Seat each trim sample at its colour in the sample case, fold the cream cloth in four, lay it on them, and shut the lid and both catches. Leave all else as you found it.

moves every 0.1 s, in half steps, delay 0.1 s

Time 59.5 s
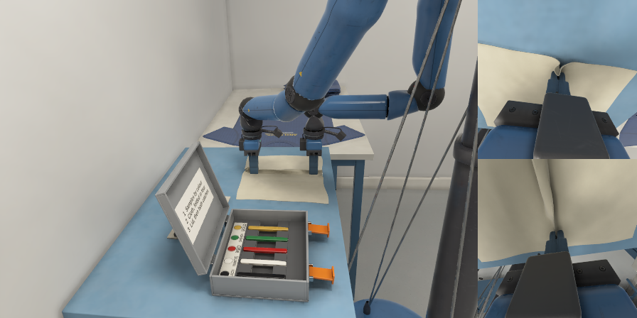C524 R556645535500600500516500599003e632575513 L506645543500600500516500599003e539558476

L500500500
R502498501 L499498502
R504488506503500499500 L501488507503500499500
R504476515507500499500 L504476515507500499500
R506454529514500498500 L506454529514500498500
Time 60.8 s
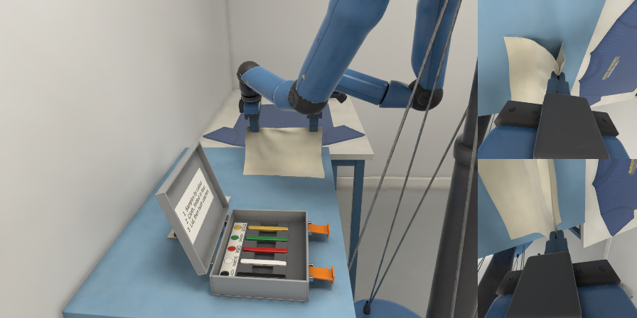C524 R560609560505593536514464592003e630575514 L509609568506593536514463592003e541559475

R511428568522500495500 L511428568521500497500
R510432565521502497500 L510432565520500496500
R508440557520502496500 L510440556519500498500
R506458538515500496500 L506458538514500498500
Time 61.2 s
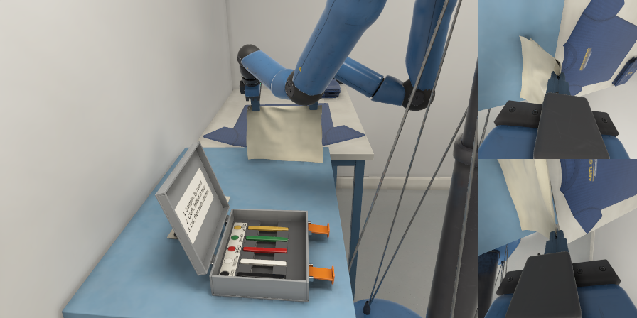C524 R562594574508586550514450585003e625575516 L512594582508587550514450585003e540555481

R504478515512500499500 L501478516512500499500
R498506486507500499500 L498506486507500499500
R493530463 L496530462
R492544449500500500500 L492544449498500499500
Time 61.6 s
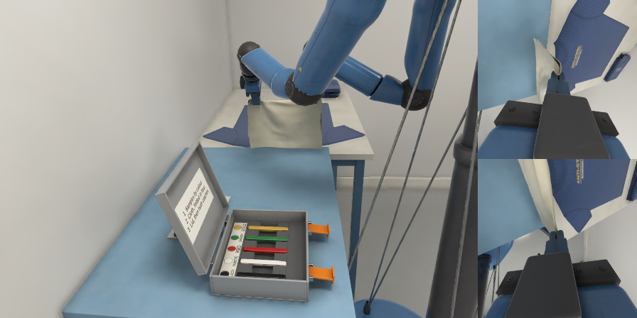C524 R562595573509584554513445583003e627575515 L512595581508584554513445583003e540557477

R492552440497500501500 L491552442
R492556440496500500500 L490556439497500501500
R492556440495500502500 L490556439496500500500
R490554439495500502500 L492554440496500500500
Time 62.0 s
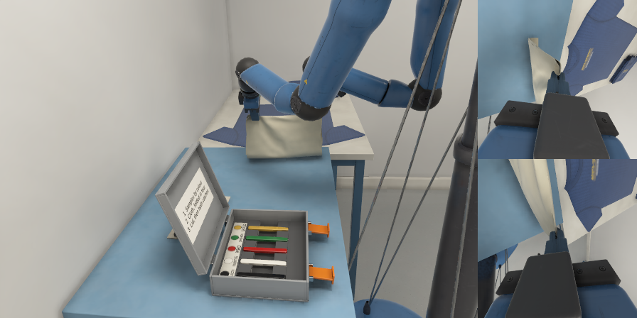C524 R560607560508585552514447584003e632575514 L509607568508585552513447584003e542564467

R490554439496498500500 L492554440496500503500
R492554440496498500500 L492556440495500502500
R492554443495500502500 L491552442
R491552446495500502500 L492550445496500500500
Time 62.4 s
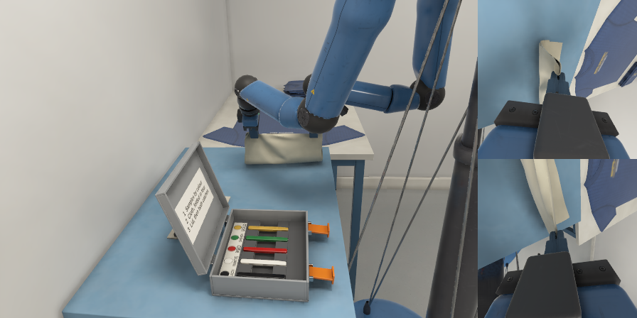C524 R558619547508586550514449585003e633575514 L507619555508587549514450586003e545568458

R492550449495500502500 L492550447496500500500
R492548449493500501500 L493550450496500500500
R493548450 L491550451495500502500
R492548449495500502500 L491548451495500502500
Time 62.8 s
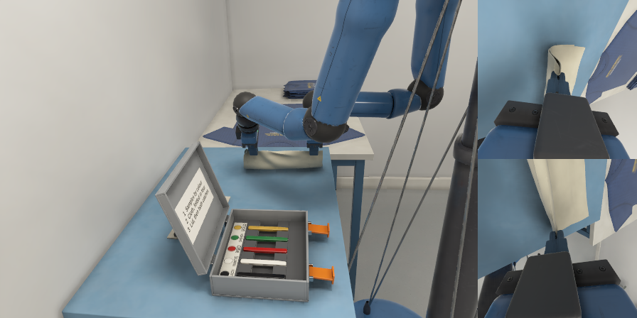C524 R556630536508588547514452587003e631575515 L506630544507588546514453587003e547571451

R491546451495500502500 L493546450
R493544452493500501500 L494546453496500500500
R494542457 L493542456
R495530469 L494530468497500501500
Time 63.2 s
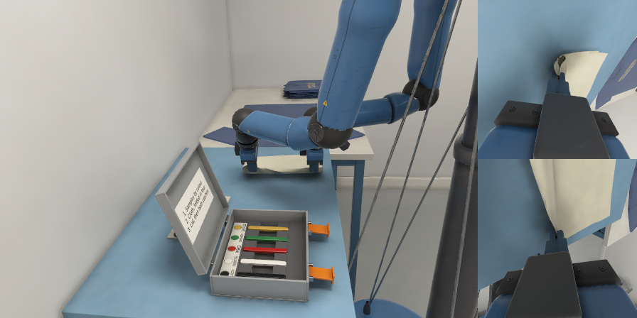C524 R555640525507589544514455588003e628575515 L504640533507590544514456588003e549572446

R496518480497500501500 L497520479497500501500
R500508491 L500508491
R501502498
hold
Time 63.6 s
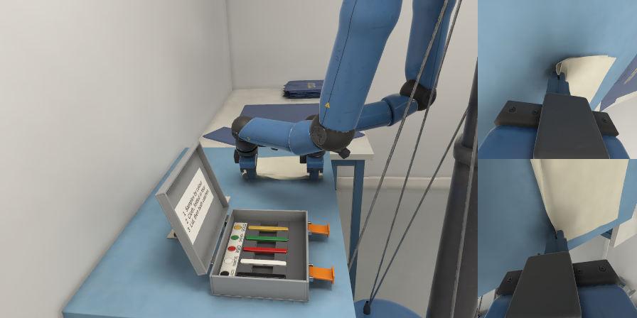C524 R554642523507590543515456589003e627575514 L504642530507590543514457589003e549573445

hold
R500498500498500499523 L500498500500500500523
hold
R500498500500500500500 L500498500
hold
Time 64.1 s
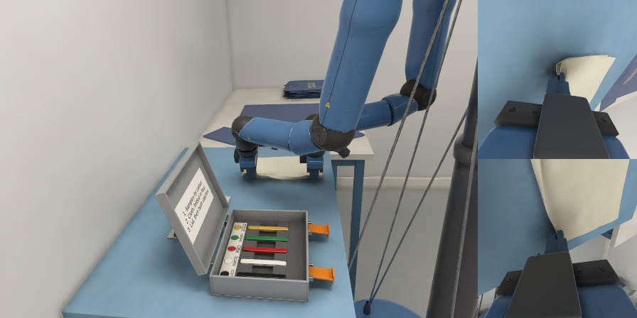C524 R554642523507590543514457589012e627575514 L504642530507590543514457589005e549573445

hold
R501498498 L500498500
R498488495 L498488495
R498476490500498500519 L498476490500502500519
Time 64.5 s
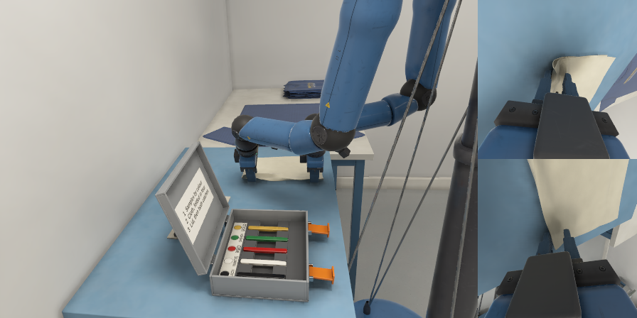C524 R554641522507590543514457589026e627575514 L503641530507590543514457589026e549573445

R495464491498494499500 L501466485499506502500
R491460500497486496500 L506462483498514504500
R485470522494470495500 L517470488494528508500
R481482544488458492500 L528482498490542511500
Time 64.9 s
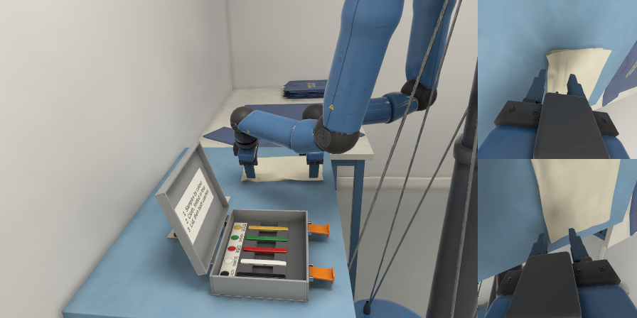C524 R552634523504591541502459591045e628575515 L505634527509591540526459587045e551573443

R476492562485448490500 L534490503489552513500
R475496570486442488500 L536496504488558514500
R475498570486442488500 L536498504488560514500
R475496568485442490500 L536496504488558514500
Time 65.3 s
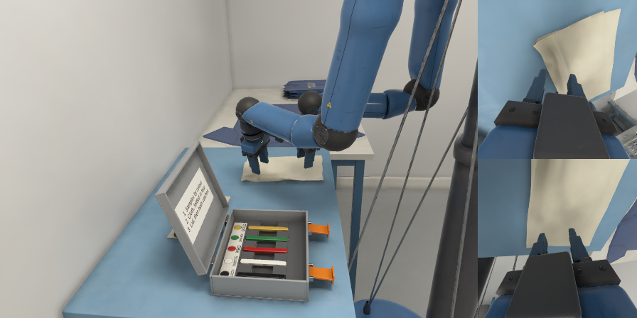C524 R547633537497596529461472588045e628575514 L513633528513595527564471571045e551573446

R475496568487440491500 L536496504488558514500
R477496569487440489500 L536496504490558515500
R477496569486440488500 L536496504490558515500
R478496567486440488500 L535496506488558514500
